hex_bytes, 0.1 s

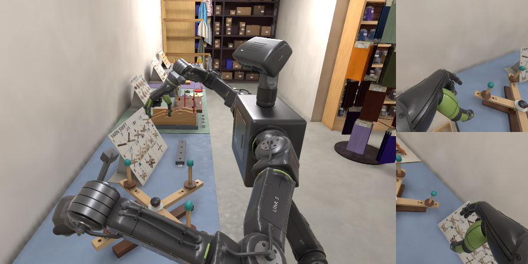R -163 399 1052, -1 100 -1, -98 -1 -21, 70, tips 15 5 125, 23 89 126, 6 90 125, -10 40 66, -21 39 59. L -247 435 463, 9 82 56, 99 0 -16, 47, tips 15 -4 124, 15 -89 126, 6 -44 74, -10 -41 66, -21 -39 59. Base. Camera 772, 1 42 91, 100 -1 0

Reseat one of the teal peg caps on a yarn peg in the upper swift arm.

7C67E77F78057FF81646280080080080080080080080080080080080080080080080080080080080080082F800800800800800800800800800800800800800800800800800800
